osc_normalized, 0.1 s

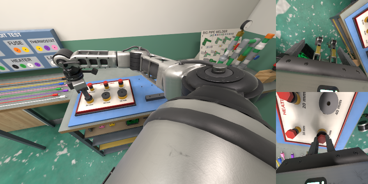R 516 -170 839, 0 0 -100, -95 31 0, 24. L 361 136 1057, 0 0 -100, 0 -100 0, 110. Base. Head -53 46. Camera 88 -65 1214, 42 -56 -72, -80 -60 0

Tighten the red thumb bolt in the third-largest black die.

[0.000, 0.000, 0.000, 0.000, 0.000, -0.318, 1.00, 0.000, 0.000, 0.000, 0.000, 0.000, 0.000, -1.00, 0.000, 0.000, 0.000, 0.000, 0.000]
